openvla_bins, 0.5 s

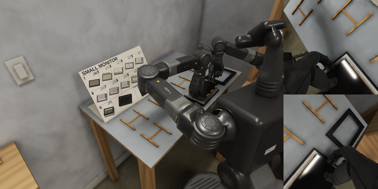R 424 -93 1099, -26 95 17, 60 2 80, 25, tips 15 27 125, 24 66 125, 6 67 125, -10 40 66, -22 39 60. L 324 -17 1020, 50 40 77, 53 -84 10, 25, tips 15 -27 124, 23 -67 125, 6 -68 126, -10 -40 66, -21 -39 59. Base. Camera 706, -7 -78 -62

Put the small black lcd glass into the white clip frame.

128 132 132 128 128 128 28 128 128 128 127 128 129 128 127 128 128 128 128 128 128 128 127 133 131 128 128 128 26 128 128 128 128 128 128 127 129 127 128 128 128 128 128 128 128 128 128
